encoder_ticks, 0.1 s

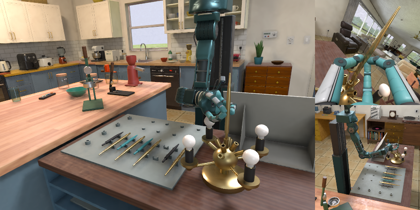R joints -3 12 101 85 -76 23, 583 213 247, 80 61 2, 61 -80 0, 5, tips 0 -19 153, 6 3 149, -5 3 148. Torso joints 743. Base. Camera 1201 335 481, -82 -48 -31, -49 87 -6
2019,2190,3194,3010,1187,2312,5,0,-19,153,6,3,149,-5,3,148,743,0,0,2048

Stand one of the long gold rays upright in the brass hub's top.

2018,2190,3178,3011,1188,2301,34,0,17,129,-27,-16,116,25,-14,119,743,0,0,2048
